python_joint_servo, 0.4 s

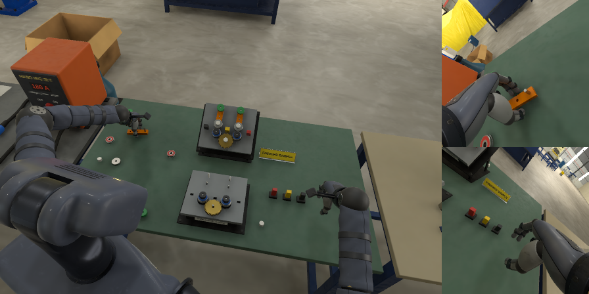R joints 49 50 -36 90 62 -71 3, 621 -323 133, 0 0 -100, 94 34 0, 48, tips 15 15 124, 24 78 126, 6 78 125, -10 40 65, -21 39 59. L joints 91 62 -122 73 60 -38 71, 604 534 15, 0 0 -100, -83 -56 0, 38, tips 15 -20 124, 24 -73 125, 6 -73 125, -10 -40 66, -22 -40 59. Torso joints 722. Base. Camera 12 -259 938, 58 33 -74, 53 -85 4
right.servo_j([0.850, 0.878, -0.622, 1.564, 1.079, -1.240, 0.048])
right.gripper.move(0.048)
right.move_thumb(0.015, 0.015, 0.124)
right.move_index(0.024, 0.078, 0.126)
right.move_middle(0.006, 0.078, 0.125)
right.move_ring(-0.010, 0.040, 0.065)
right.move_little(-0.021, 0.039, 0.059)
left.servo_j([1.580, 1.082, -2.135, 1.278, 1.040, -0.669, 1.233])
left.gripper.move(0.038)
left.move_thumb(0.015, -0.020, 0.124)
left.move_index(0.024, -0.073, 0.125)
left.move_middle(0.006, -0.073, 0.125)
left.move_ring(-0.010, -0.040, 0.066)
left.move_little(-0.022, -0.040, 0.059)
torso.move(0.722)
base.move(0.000, 0.000, 0.000)

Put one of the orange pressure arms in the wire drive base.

right.move_index(0.023, 0.079, 0.125)
left.servo_j([1.580, 1.081, -2.135, 1.278, 1.041, -0.669, 1.232])
left.gripper.move(0.026)
left.move_thumb(0.015, -0.027, 0.124)
left.move_index(0.024, -0.065, 0.125)
left.move_middle(0.007, -0.067, 0.125)
left.move_ring(-0.010, -0.040, 0.065)
left.move_little(-0.021, -0.040, 0.059)
